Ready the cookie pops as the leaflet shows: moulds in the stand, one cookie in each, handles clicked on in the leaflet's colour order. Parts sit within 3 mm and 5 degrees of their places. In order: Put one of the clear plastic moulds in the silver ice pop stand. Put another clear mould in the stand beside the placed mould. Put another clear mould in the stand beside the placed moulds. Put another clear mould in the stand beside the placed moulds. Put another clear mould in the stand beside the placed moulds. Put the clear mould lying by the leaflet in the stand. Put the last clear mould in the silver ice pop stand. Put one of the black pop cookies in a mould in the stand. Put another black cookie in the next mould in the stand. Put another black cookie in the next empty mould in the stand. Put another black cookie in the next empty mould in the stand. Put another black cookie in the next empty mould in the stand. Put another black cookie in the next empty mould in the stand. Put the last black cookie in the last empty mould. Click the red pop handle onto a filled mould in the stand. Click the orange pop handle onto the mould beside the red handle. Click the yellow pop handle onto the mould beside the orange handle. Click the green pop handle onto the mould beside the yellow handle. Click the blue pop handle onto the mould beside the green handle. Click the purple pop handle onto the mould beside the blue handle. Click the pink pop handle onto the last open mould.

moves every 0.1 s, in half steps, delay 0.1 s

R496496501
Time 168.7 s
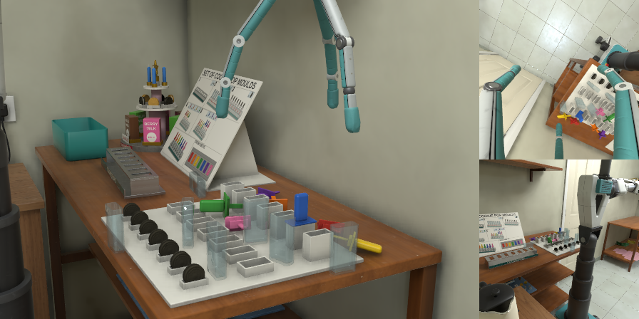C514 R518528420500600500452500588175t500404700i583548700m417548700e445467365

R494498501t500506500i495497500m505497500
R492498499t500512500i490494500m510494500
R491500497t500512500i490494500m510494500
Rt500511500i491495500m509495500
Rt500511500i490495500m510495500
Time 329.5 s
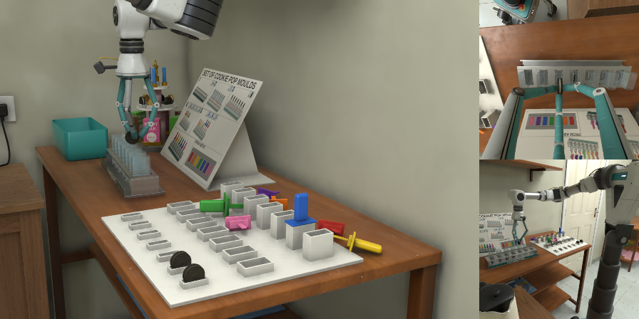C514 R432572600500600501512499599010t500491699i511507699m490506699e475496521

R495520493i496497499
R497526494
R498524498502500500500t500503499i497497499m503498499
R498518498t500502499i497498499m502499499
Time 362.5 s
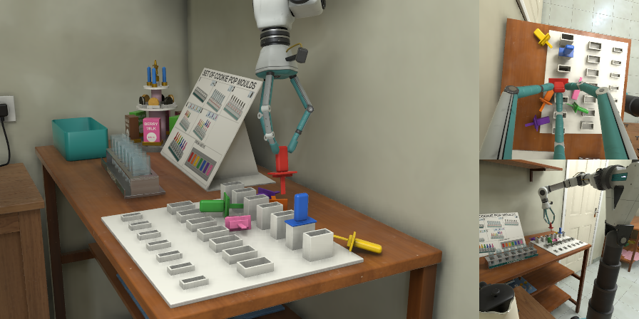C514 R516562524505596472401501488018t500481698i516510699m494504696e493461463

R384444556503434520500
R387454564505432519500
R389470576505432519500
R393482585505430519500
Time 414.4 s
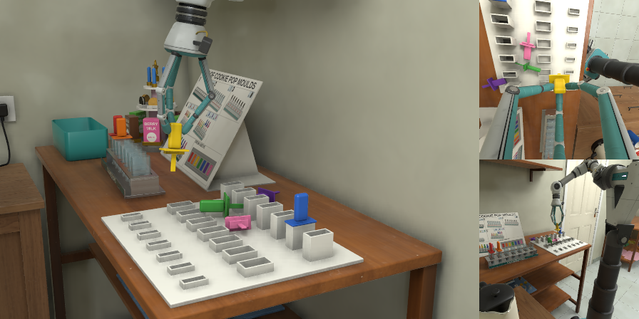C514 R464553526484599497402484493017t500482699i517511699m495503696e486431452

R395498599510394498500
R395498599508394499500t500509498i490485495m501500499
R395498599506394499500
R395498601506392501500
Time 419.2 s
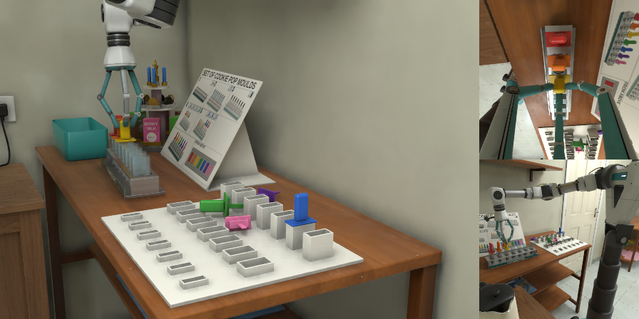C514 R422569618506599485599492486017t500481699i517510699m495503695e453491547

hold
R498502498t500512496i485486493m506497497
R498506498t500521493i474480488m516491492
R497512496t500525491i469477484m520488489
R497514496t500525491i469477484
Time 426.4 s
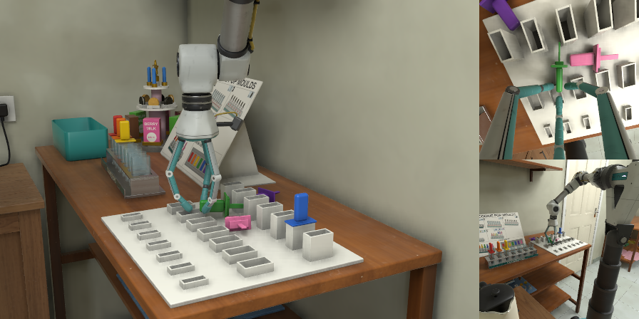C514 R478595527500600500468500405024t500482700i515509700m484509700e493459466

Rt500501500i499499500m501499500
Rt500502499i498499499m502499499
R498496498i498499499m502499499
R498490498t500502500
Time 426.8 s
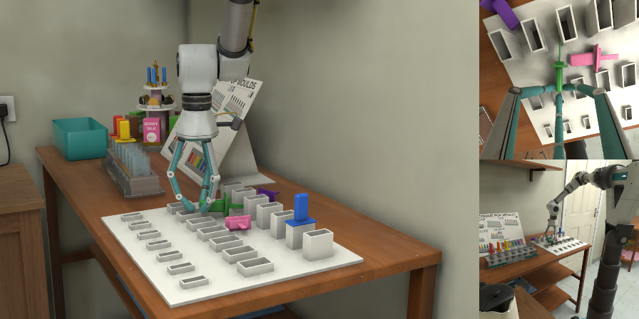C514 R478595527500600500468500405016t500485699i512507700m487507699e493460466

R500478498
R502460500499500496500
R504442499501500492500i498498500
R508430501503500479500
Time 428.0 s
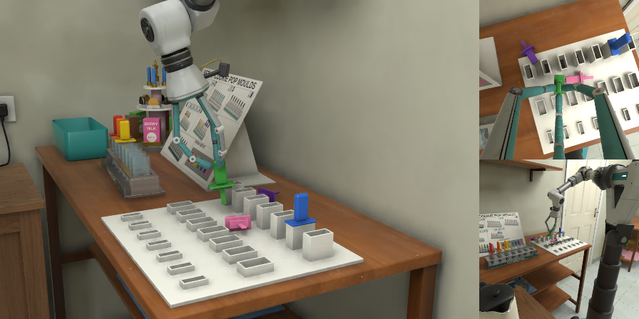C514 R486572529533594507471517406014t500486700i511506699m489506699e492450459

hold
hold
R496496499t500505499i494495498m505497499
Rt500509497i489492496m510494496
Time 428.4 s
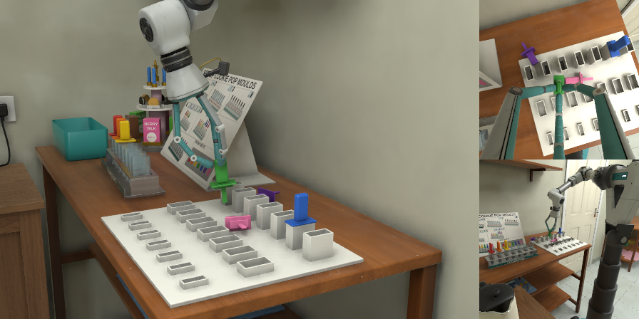C514 R486572529533594507471517406014t500486699i511507699m489506699e492450459

R498494498t500511496i487491494m512493495
Ri487491495m510495496
R498494498t500507498i492493497m505498499
Rt500506498
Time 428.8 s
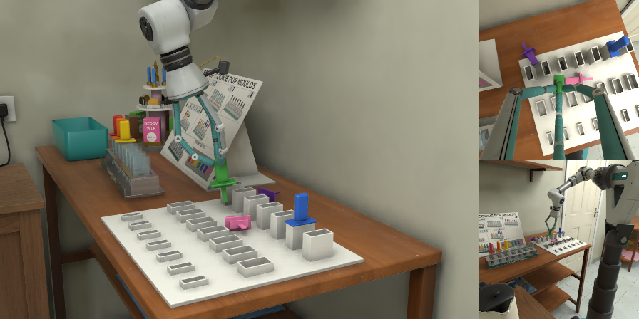C514 R486571529533594507471517406009t500488699i510507699m492504698e492449459

R494494503i492492496m505497498
R489490510
R479480522500498500500
R468464536498496500500
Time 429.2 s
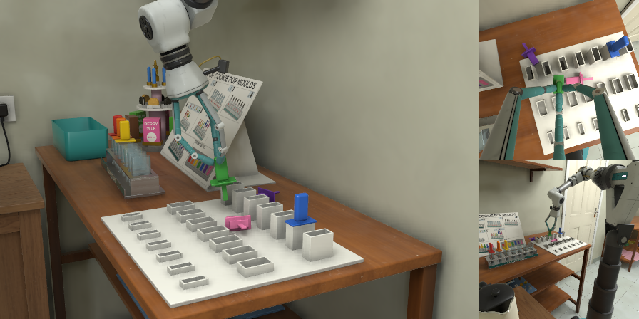C514 R486570530533594507471517406010t500488699i510507699m492505698e492450459

R454446552498496502500
R443430568498494502500
R436428580500494502500
R429434585500492502500
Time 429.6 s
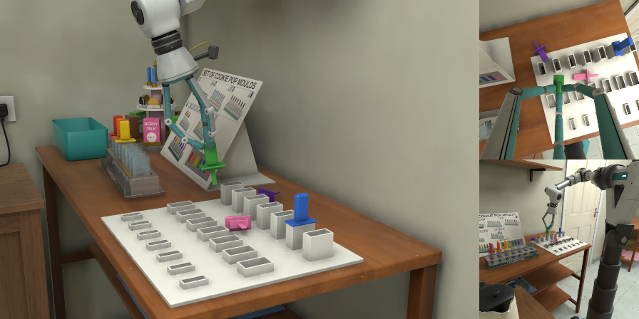C514 R479563538532594507473516405010t500488699i510506699m492504698e493454463

R426448590499492504500i493492497m506498498
R423462596499492504500
R419478599499492504500
R418488601500492502500
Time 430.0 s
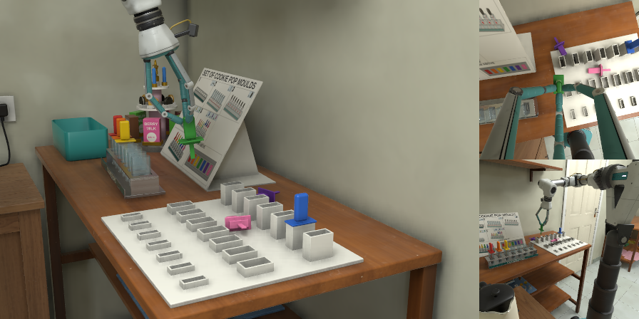C514 R467553554530595508477515404010t500488699i511506699m492505698e494467476

R416494603500492502500
R416498603500492502500e465568615
R416498603501492504500
R416498603501492504500i491491496m504497498
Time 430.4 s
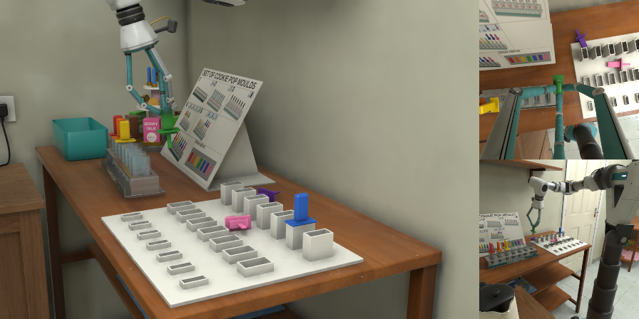C514 R452552572527596509482514403010t500488699i511506699m492505698e489483498

R416496603501492504500
R416498603501492504500
R417498599503492504500
R424502592502492502500
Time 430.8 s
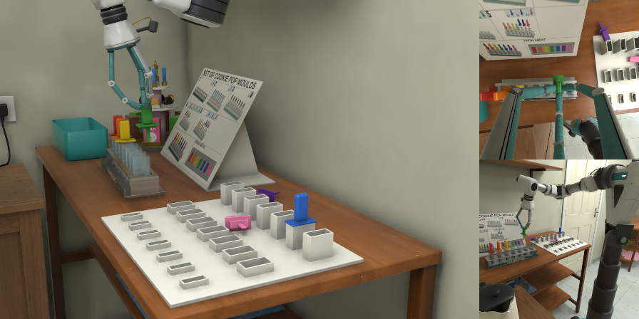C514 R437552591524597509486513402010t500487699i511506699m492505698e478491518

R436506576502492502500
R451512559
R468514536
R483512519502498502500
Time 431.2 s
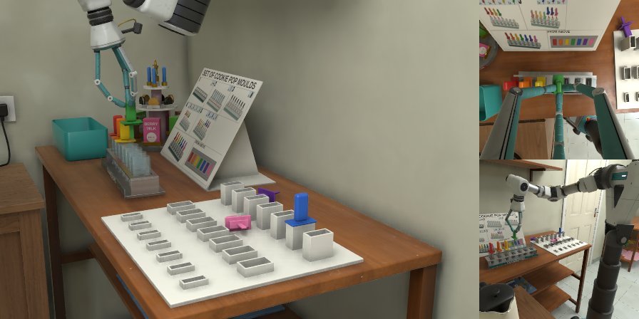C514 R425554606522597510490513401010t500487699i511506699m492504698e468495532

R493508505
hold
hold
Rt500507498i491492496m503498499
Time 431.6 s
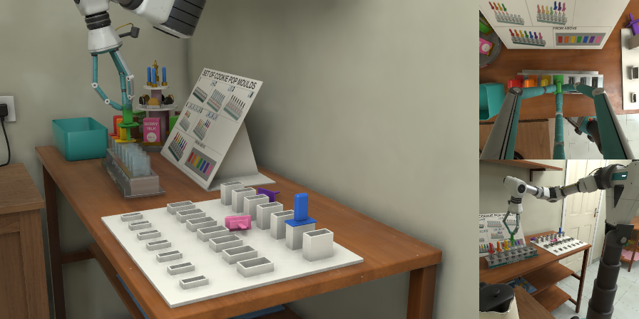C514 R424556609521597511491513401010t500487699i511506699m492504698e466496534

hold
hold
hold
hold
R497498494
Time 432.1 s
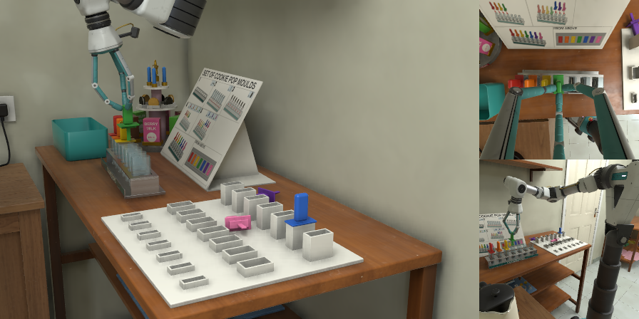C514 R423556609521597511491514401010t500487699i511506699m492505698e466496534

hold
hold
hold
hold
R498498498498502498500
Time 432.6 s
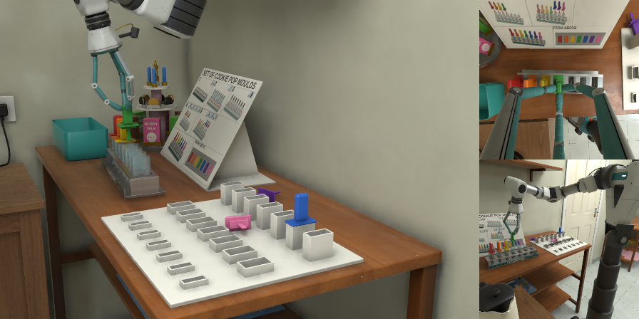C514 R423556608521597511491514401010t500487699i511506699m492505698e466496533

R498498498497504496500
R496502499497506494500
R494508499497508494500
R496520499
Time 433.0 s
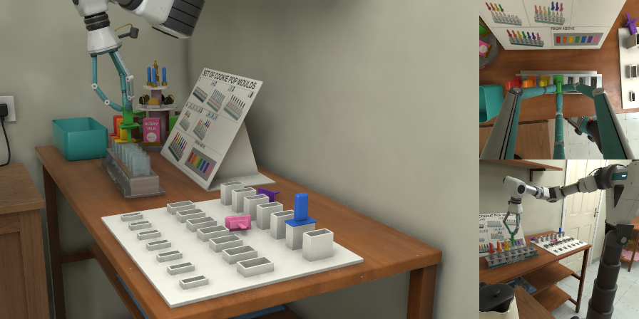C514 R424556608523597509489512401010t500487699i511506699m492505698e465496535

R498530498498504498500
R498540498
R497540496t501508498i490491496m502498500
R497534496
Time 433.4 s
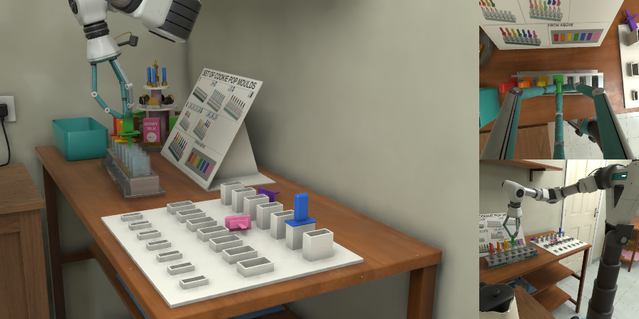C514 R423562608525597507486511402010t500487699i511506699m492505698e463498535

R497526496
R498518498
R498512498
R498506498
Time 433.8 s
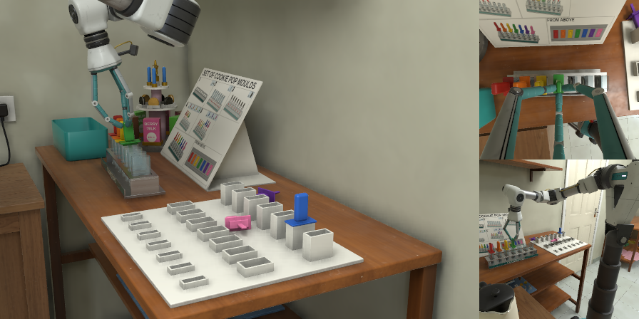C514 R423567608525597507486511402010t500488699i510506699m491504699e463500535

hold
hold
hold
R498502498t501512495i486487492m510494495
R498508498t501518493i479482489m519490491
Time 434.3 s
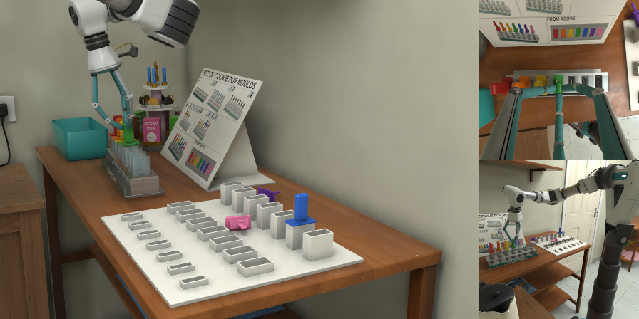C514 R423568608525597507486511402010t500488699i510506699m491504699e463500534

R498512498t501518493i478482488m519490491
R497514496t501519492i477481487m519490491
R497518496t501522491i473480485m521488490
R499520496t501525490i470478483m524486488
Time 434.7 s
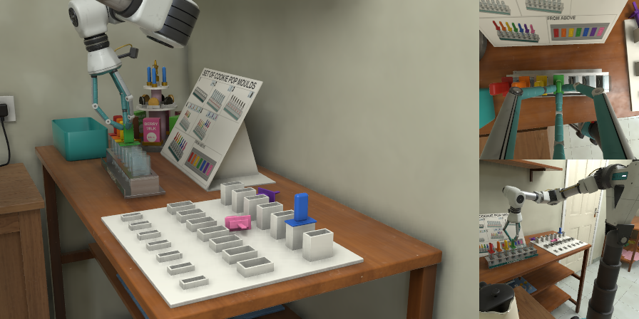C514 R423569608525597508486511402007t500488698i510505699m494503697e463500534

R500520498t501526490i469477483m525486488
Rt501526489i469478482
Ri467482483m526485486
hold
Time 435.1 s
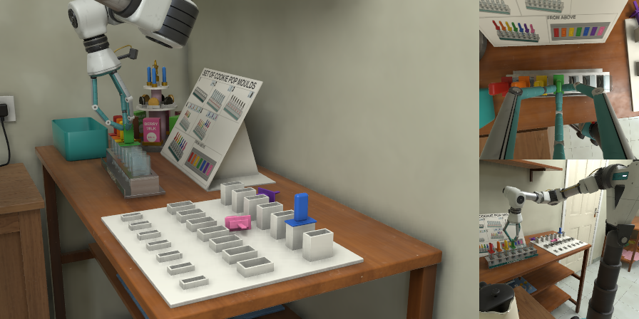C514 R423569608525597508486512402006t500488698i510505698m495502696e463501534

hold
R499508496
R501502496t500519493i475486488m519489491
Rt500506498i491495497m507496498
Rt500499500i501500500m499500500
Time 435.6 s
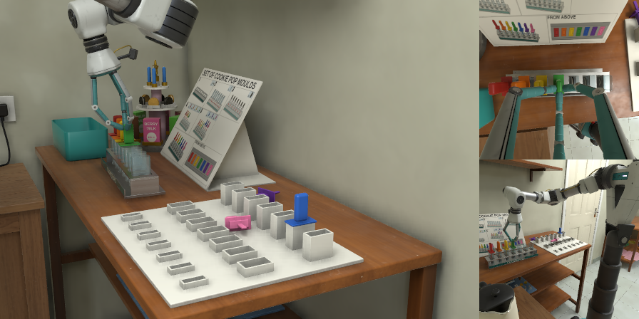C514 R423569608525597508486512402006t500489697i510506698m496503696e463501534

Rt500499500i501500500m499500500
Rt500499500i501500500m499501500
Rt500498500i502500500m498501500
Rt500498500i502501500m498501500
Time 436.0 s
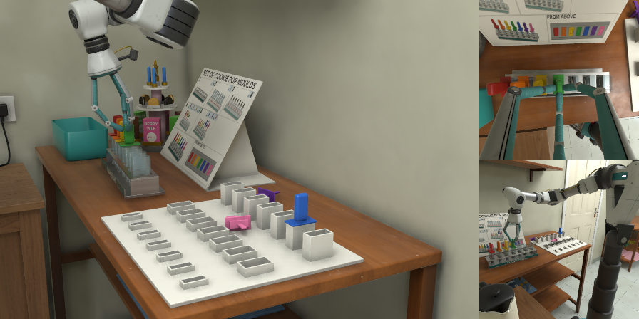C514 R423570608525597507487511402010t500487698i512507699m494504696e463501534

hold
hold
R496496499i501501500m497502501
Rt500501500
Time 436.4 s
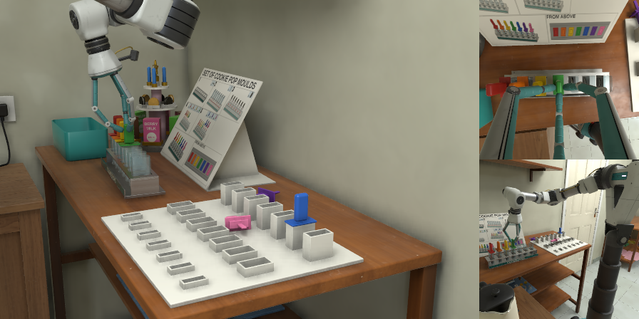C514 R424570608525597507486511402014t500485698i514508699m492505696e463501534

hold
Rt500498501i501500500m496502501
Rt500497501i502501500m495502501
R497496496t500497501m495502502
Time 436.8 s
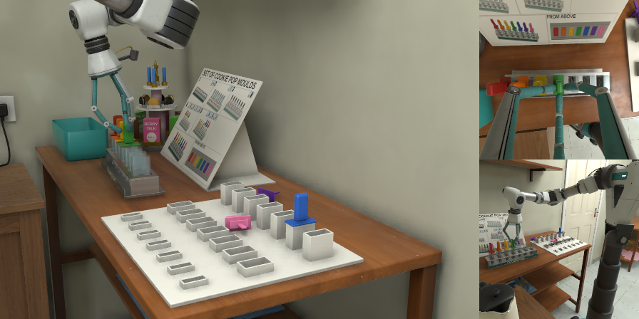C514 R423570608525597507486511402017t500485698i515509699m489507697e463501534

R497490496t500498501m497502502
R495478497
R493460497
R493446493t500497500i503501501m497502500
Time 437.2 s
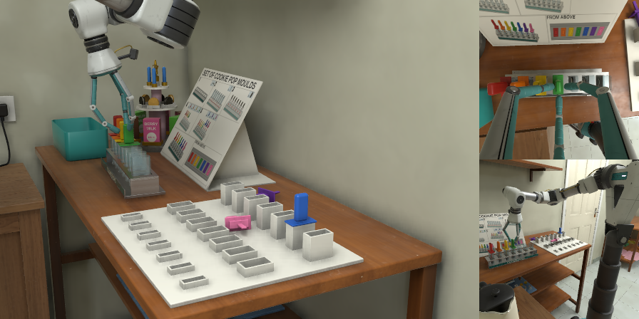C514 R423569608525597507486511402025t500481699i516510699m484509700e463500534

R500438478t500494500i505503501m495503500
R508442454t500495500
R521456419498500502500m498501500
R532474389497498505500
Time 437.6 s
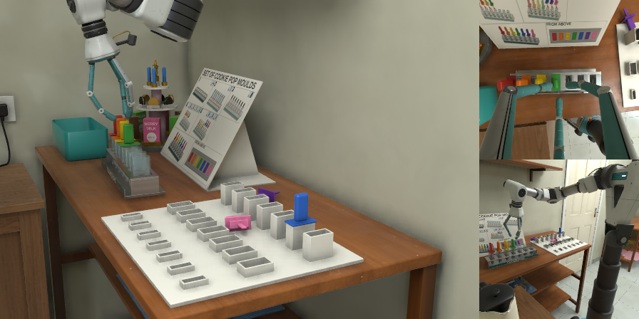C514 R423559605525597508487511402035t500476700i520512700m479512700e465497533

R540488365497498507500
R542494355497498507500
R548496354497498507500
R555496359495498507500
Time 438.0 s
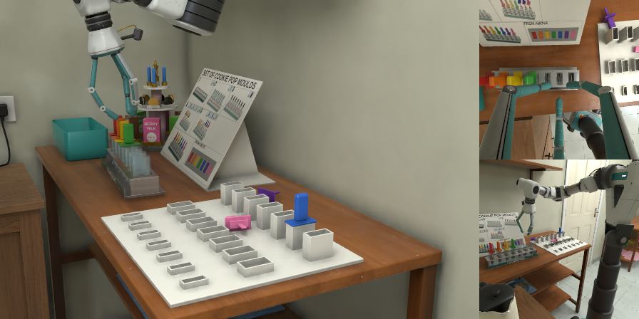C514 R430556584521597508487510401036t500476700i521512700m479512700e478493517

R569496367495498507500
R582496373495496507500
R593496377495496507500
R597496380495498509500
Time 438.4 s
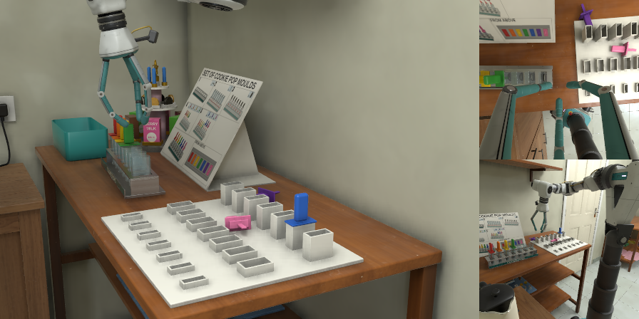C514 R442556560518598506489508401036t500476700i521512700m479512700e491481492

R597496380495498509500
R600494382497498507500
R600494382497496507500e463346362
R600494384497498507500
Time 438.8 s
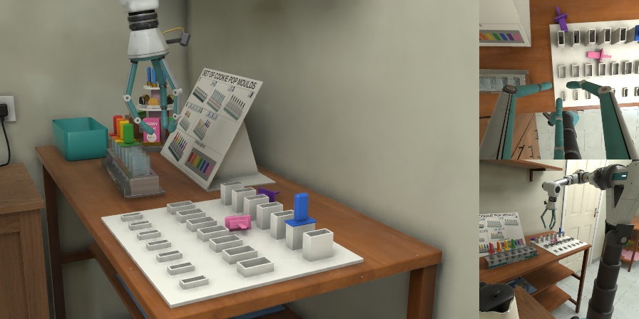C514 R460556539513599504490505401036t500476700i521512700m479512700e493454464

R602496383497498509500
R604498385499498506500
R610504392499498506500
R616510403499498506500e463472437
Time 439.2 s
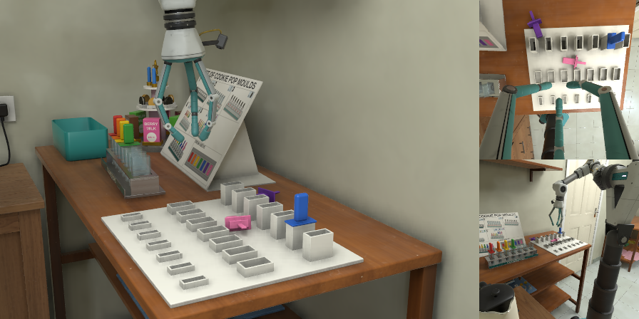C514 R478556518508600503492503400036t500476700i521512700m479512700e484432444

R626518416497496507500
R634526427497496507500
R635530433497496507500
R632532439499496506500
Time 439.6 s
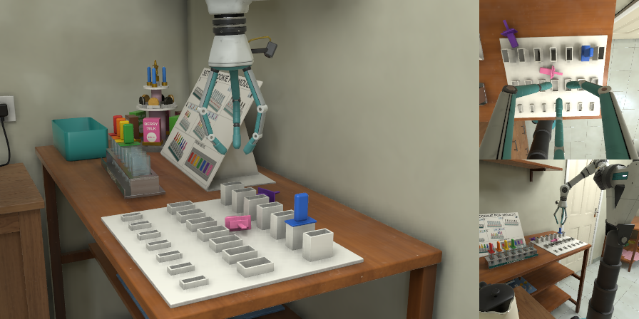C514 R500559503504600502493502400036t500476700i521512700m479512700e479428435

R611532449e518554497
R588532459498498502500e519552503
R552528473
R524522488
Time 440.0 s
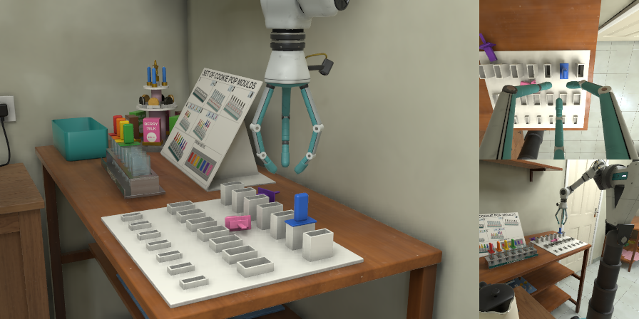C514 R521565493500600501495501400036t500476700i521512700m479512700e481436434

R506512497
hold
hold
hold
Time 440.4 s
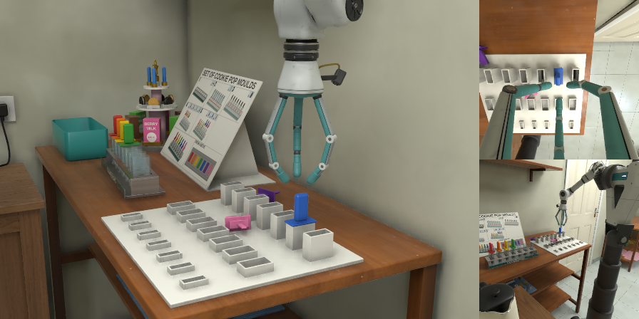C514 R525569491500600501495501400036t500476700i521512700m479512700e482438435

hold
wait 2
R497496505
hold
hold
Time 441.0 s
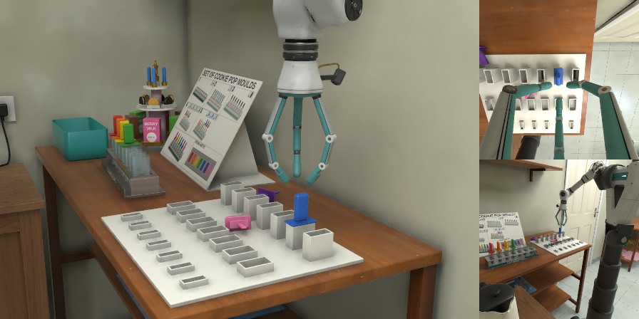C514 R525568492500600501495501400036t500476700i521512700m479512700e482438435

hold
R498498500
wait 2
R498500500
R498506502
R498518502
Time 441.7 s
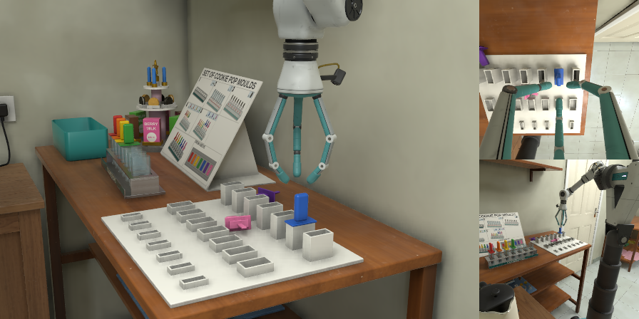C514 R525569492500600500495500400036t500476700i521512700m479512700e482438435

R498532502
R498540502
R498544502t500502500i497498500m502499500
R498536500500500500500t500508500i492496500m507496500
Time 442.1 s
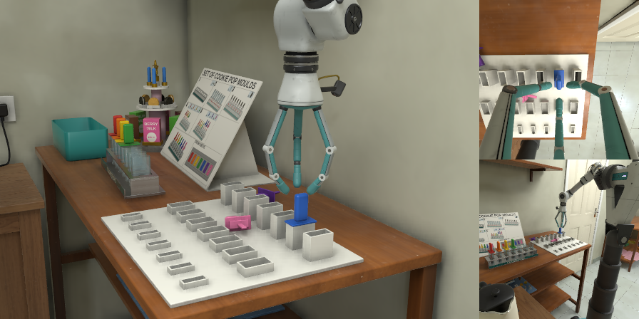C514 R525575492500600500495500400036t500476700i521512700m479512700e484441437

R498526500t500512500i489493500m511494500
R498512498t500512500i490494500m511494500
R496504501t500504499i495497498m505497498
Rt500507497i490494495m508495496
